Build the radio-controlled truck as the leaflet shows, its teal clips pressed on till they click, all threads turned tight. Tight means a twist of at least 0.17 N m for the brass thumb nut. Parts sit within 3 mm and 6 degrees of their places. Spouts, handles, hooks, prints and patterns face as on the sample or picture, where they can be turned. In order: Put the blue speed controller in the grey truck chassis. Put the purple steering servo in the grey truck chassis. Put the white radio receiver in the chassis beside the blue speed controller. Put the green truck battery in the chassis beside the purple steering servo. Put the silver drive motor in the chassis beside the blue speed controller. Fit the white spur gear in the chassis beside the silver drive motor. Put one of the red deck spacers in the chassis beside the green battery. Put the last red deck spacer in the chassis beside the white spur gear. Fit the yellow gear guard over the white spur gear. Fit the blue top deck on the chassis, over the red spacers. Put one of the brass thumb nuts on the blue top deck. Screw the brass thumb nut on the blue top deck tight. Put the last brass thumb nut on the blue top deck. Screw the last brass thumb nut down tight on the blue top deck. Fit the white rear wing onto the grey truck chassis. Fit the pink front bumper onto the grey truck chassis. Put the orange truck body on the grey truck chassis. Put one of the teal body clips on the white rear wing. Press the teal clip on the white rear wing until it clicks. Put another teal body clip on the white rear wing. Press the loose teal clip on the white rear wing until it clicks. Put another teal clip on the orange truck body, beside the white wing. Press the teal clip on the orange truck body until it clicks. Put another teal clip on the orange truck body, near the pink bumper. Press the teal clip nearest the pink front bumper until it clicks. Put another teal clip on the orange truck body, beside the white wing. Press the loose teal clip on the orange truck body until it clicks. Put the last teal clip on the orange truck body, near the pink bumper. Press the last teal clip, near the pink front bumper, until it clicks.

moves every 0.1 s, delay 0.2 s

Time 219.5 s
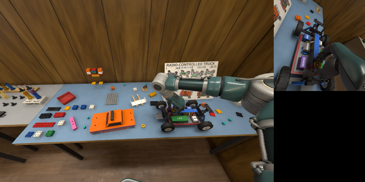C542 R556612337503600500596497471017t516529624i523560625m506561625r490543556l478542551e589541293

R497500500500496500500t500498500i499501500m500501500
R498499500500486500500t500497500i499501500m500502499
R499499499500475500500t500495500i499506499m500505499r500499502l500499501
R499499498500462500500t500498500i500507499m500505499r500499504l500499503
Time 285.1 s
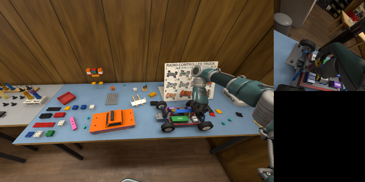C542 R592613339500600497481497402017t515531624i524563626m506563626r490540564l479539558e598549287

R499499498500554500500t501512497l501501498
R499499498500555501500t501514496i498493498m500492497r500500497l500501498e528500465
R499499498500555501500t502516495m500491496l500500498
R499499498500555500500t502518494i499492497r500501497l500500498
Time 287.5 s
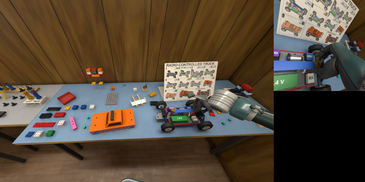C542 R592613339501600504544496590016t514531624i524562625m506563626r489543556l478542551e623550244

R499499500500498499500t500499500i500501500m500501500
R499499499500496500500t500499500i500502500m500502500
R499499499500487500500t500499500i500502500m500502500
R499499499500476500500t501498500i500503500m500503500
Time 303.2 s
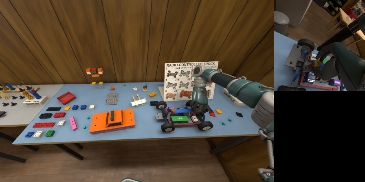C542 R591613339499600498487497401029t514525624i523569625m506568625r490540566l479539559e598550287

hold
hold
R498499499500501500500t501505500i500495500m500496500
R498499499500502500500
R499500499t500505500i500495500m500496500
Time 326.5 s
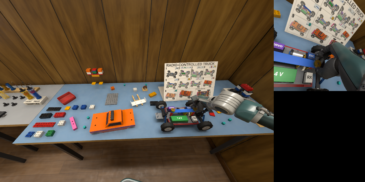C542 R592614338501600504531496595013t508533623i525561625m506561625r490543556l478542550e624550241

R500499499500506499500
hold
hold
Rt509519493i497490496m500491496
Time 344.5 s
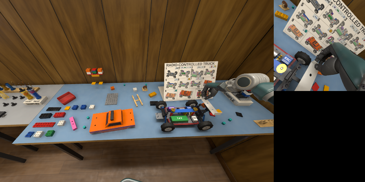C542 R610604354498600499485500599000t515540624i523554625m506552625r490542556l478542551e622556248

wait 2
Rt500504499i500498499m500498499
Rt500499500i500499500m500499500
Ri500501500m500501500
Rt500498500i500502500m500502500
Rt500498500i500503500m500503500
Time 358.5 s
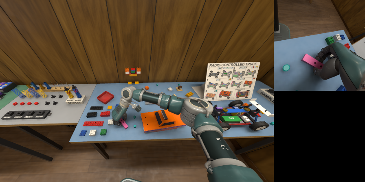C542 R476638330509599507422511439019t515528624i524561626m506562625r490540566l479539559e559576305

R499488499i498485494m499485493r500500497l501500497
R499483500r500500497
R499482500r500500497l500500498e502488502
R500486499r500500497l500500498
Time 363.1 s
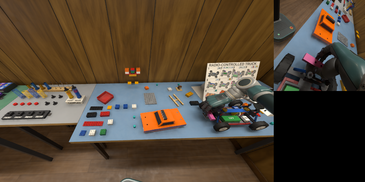C542 R614620337507600502400507503016t515530624i523561625m506561625r490543556l478542551e617564261

hold
hold
hold
R499501499499496500500
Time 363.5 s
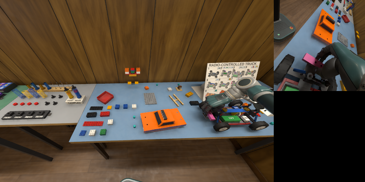C542 R614620337507600502400507503016t515530624i523561625m506561625r490543556l478542551e617563260

R500503499498493500500
R499502499498494500500
R499500499
hold
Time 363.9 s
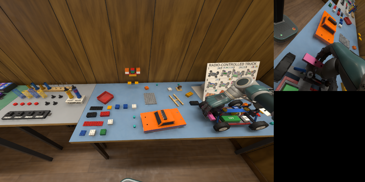C542 R614621337506600501400506497016t515530624i523561625m506561625r490543556l478542551e616564262

hold
R499499499501500500500
R499500499
R499501499501500499500
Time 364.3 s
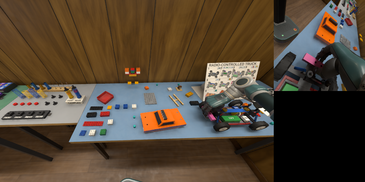C542 R614621337506600500400506496016t515530624i523561625m506561625r490543556l478542551e616564263

R498501499
R498503499
R499505498
R499507499
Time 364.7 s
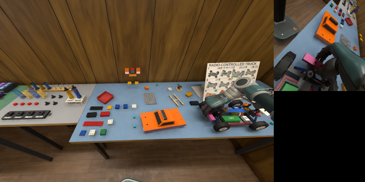C542 R614621337507600501400507496016t515530624i523561625m506561625r490543556l478542551e616564263

R499507499
R499505499
hold
hold
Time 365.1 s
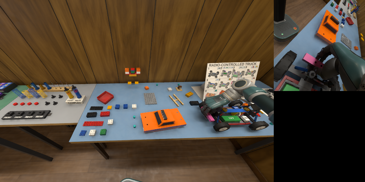C542 R614624337507600501400507496016t515530624i523561625m506561625r490543556l478542551e616565263

hold
R499505499
R499509499
R499512499500501500500
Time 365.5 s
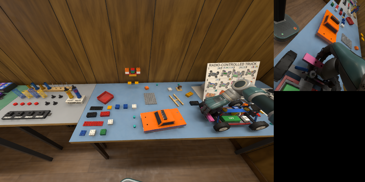C542 R614624337507600501400507496016t515530624i523561625m506561625r490543556l478542551e616565263

R499512499
R499509499
hold
R500504499
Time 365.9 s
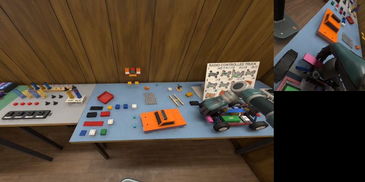C542 R614627337507600502400507497016t515530624i523561625m506561625r490543556l478542551e616567264

R500500499
hold
R499500499
R499500498500500500500
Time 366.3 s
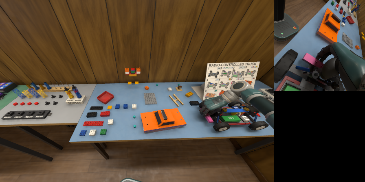C542 R614627337507600501400507497016t515530624i523562625m506561625r490543556l478542551e616567264

hold
Rt502522492i498489496m500489496
R499500499t500508498i500496499m500496499
Rt500499500i500501500m500501500
Rt500499500i500501500
Rt500498500i500502500m500502500
Rt500498500i500502500m500502500
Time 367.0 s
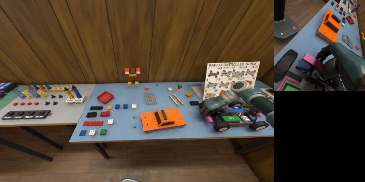C542 R614627337507600501400507497018t515529624i524563625m506562626r490543556l478542551e616567263

Rt500495500i500505500m500506500r500499501l500499501
Rt500494500r500497503
Rr500498506l501498505
Rt500494501r500499504l501499504
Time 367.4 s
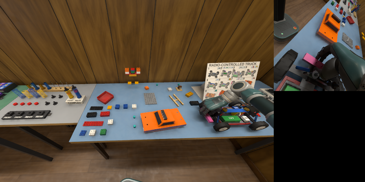C542 R614627337507600501400507497024t515528624i523567625m506567625r490542557l478541551e616567263

Rt500494501r500500503l501498504
Rt500493501r500500502l500499504
Rt500493501r500500502l500500504
R501499499m501500500r500500502
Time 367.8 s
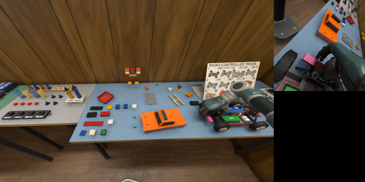C542 R614627337507600501400507497028t515527624i523569625m506569625r490540562l479539556e616567263

R501498499t500492501r500500502
R501495499r500500502
R501491499t500491501r500500502
R500489499
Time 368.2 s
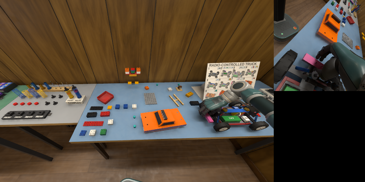C542 R614627337507600501400507496028t515526624i523569625m507569625r490540564l478539560e616567263

R500490499
R500493499
hold
hold
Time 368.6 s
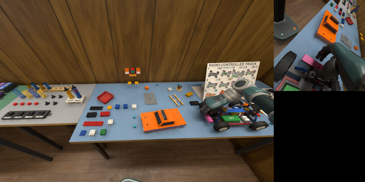C542 R614623337507600501400507497031t515523624i523569625m507569625r490540566l478539560e616566263

R499499499
R499498499t499492501i500504500m500504500
R499491499t499485500i500510500m500509500e500494502
R499482499t500478499i500515500m500514500
R496474498500502500500t500472498i500517500m500516500
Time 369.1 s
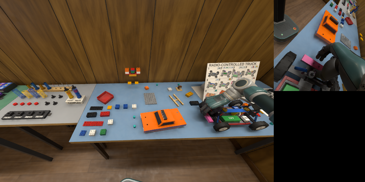C542 R614623337507600501400507497035t515521625i523571625m507571625r490540566l478539560e616565263

R491471498500505500500t501469496i500517500m500517500
R482477497500511500500t500466493i500516500m500518500
R471486496500516501500t500483496i500516499m500518500
R465492496500519501500t500500501
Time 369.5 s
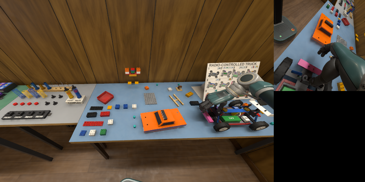C542 R612613336507600501400507502086t515490623i523592625m507591626r490540566l478539560e617561261

R464495497501519501500t500508503i500506499e508496480
R464497498501519501500t500508503
R465498498500519502500
R465498498500519502500
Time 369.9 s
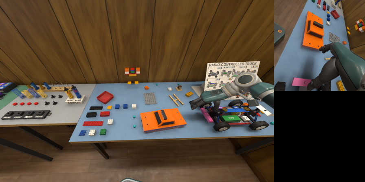C542 R598609335506600499404506528096t515485622i524606624m507606626r490540566l478539560e621559252

R466499498501519501500
R466499498501519501500
R466499498501519501500
R466499498500519501500
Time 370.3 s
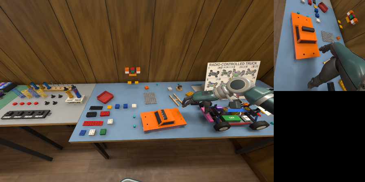C542 R584609335504600499415504553096t515488623i524606624m507606626r490540566l478539560e623558247

R467499498500519501500
R467499498501519501500
R467499498501519501500e499494505
R467499498501520501500e497495509
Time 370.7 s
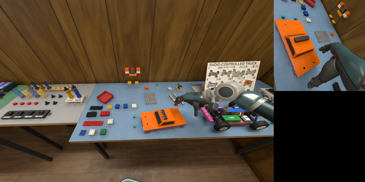C542 R571609335502600498432503574096t515488623i524606624m507606626r490540566l478539560e623558246

R467499498501520501500
R467500497501519501500
R468500497500519500500
R469503497500519500500
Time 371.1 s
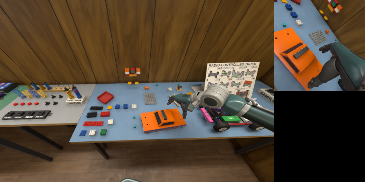C542 R557610334501600499455501589096t515488623i524606624m507606626r490540566l478539560e622558249

R470506498501519501500
R478510498501514501500
R487511499501508500500
R495508499
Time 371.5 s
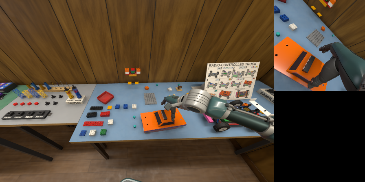C542 R545611333500600500480500598096t515488623i524606624m507606626r490540566l478539560e618559259

R497503499500501500500
hold
R499500499
hold
hold
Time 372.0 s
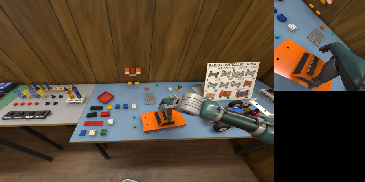C542 R543614333500600500484500599096t515488623i524606624m507606626r490540566l478539560e617562263

hold
R500500499
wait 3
R498508499
R498516499e500503500
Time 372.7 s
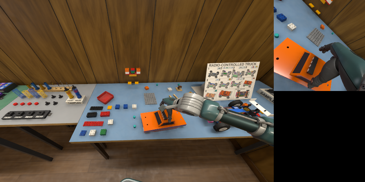C542 R544614333500600500484500599096t515488623i524606624m507606626r490540566l478539560e617562262

R498520499e500505500
R499517499
R498516499
R499514499
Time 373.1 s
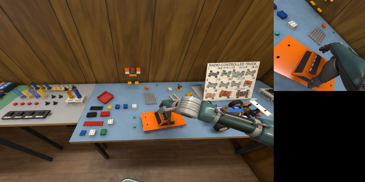C542 R544619333500600500484500599096t515488623i524606624m507606626r490540566l478539560e617563263

R499509499
hold
hold
hold
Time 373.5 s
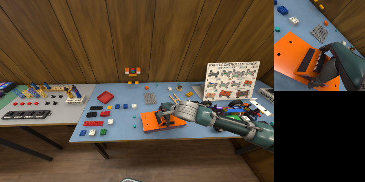C542 R543625333500600500484500599096t515488623i524606624m507606626r490540566l478539560e616565263

hold
Rt500507502i500497501m499497500
Rt500509502i500495501m499495500
Rt500508501i500495501
Rt499500500i500502500m500496500
Rm500496499
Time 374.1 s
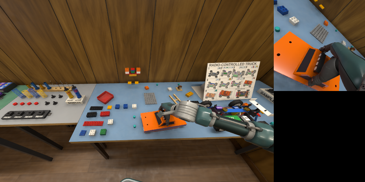C542 R543625333500600500484500599095t515493624i523602626m506603626r490540566l478539560e616566263

Rt500501501m500496500
Rm500495500
Rt501505501i501500500m500498500
Rt500513502i500496501m500495500r500500498l500500498
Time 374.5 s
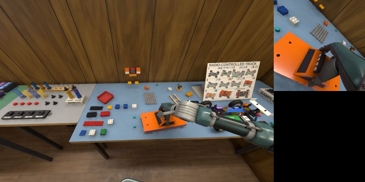C542 R543625333500600500484500599095t515491624i523602625m506599625r490540566l478539560e616566263

Rt500520503i500493502m500492500r500500497l501500497
Rt500521503i499493502m500489500
R499493499r500500497l501501497
R499486499m500489500r500500497
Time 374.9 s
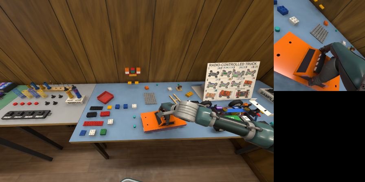C542 R543625333500600500484500599090t515494624i524600626m506598625r490540564l479539558e616565263

R499481500l500500498
R499482500r500500497l500500498
R499488499
R499495499t500520502i500494501r500501497l500501498
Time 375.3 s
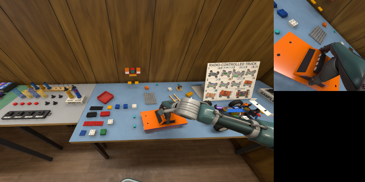C542 R543620333500600500484500599090t515494625i523600626m506598625r490540561l479540555e617564262

hold
hold
R499491499t499519502m500488500r499501499l500501498
R500481499
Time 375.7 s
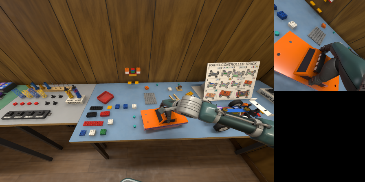C542 R544618333500600500484500599089t515495625i523599626m506599625r490541558l479541553e617562262

R504470500
R510463500r500501499
R521460500500501500500e509480483
R532461501
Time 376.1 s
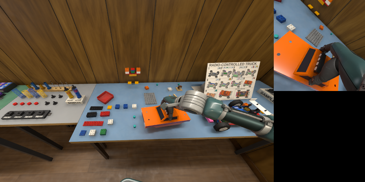C542 R545609333500600500484500599089t515495625i523600626m506599625r490541557l478542551e617560261

R541466502500502500500
R545474502
R548480502500502499500
R550485502500502499500
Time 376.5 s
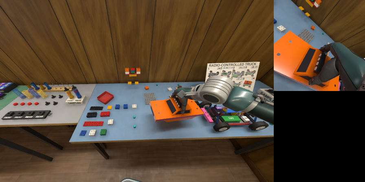C542 R559595334500600500487500599089t515495625i523600626m506599625r490542556l478542551e621553252

R552489502500502499500
R552492502500502500500
R552494502500502500500
R552496502500502499500
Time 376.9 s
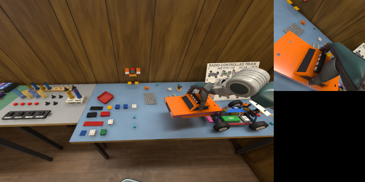C542 R581589335500600500489500599089t515495625i523600626m506599625r490542556l478542551e624553241

R553498502500502499500
R553499502500502499500
R552498502501502499500
R552498502501502499500
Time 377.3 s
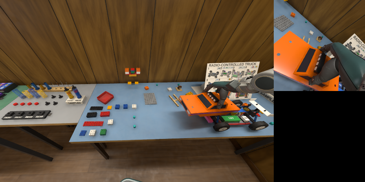C542 R604588336500600500492500600089t515495625i523600626m506599625r490542556l478542551e625554234

R553499502500502500500
R553499502500502500500
R552498502500502499500
R551499502500502499500
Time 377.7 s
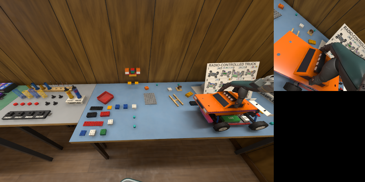C542 R626588337500600500494500600089t515495625i523600626m506599625r490542556l478542551e625555232

R546501502501502499500
R540506501
R526509501
R514511500500501499500
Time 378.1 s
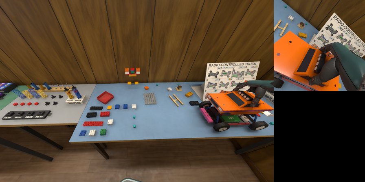C542 R647589338500600501497499600089t515495625i523600626m506599625r490542556l478542551e624555236

R503507499
R500502499t498518502r500501499
hold
hold
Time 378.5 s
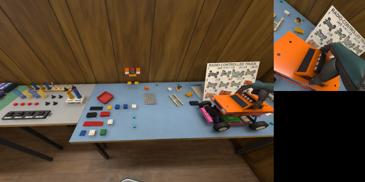C542 R653593338501600501498499600089t515495625i523600626m506599625r490542556l478542551e624556239

hold
hold
R497498499
R497497499
Rt501518502
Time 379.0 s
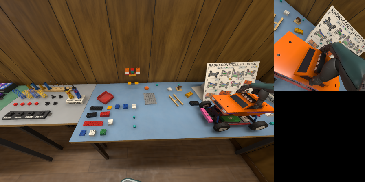C542 R653593339501600501498499600089t513495625i523599626m506599625r490543556l478542551e624556239

R498498499
hold
hold
R496504498
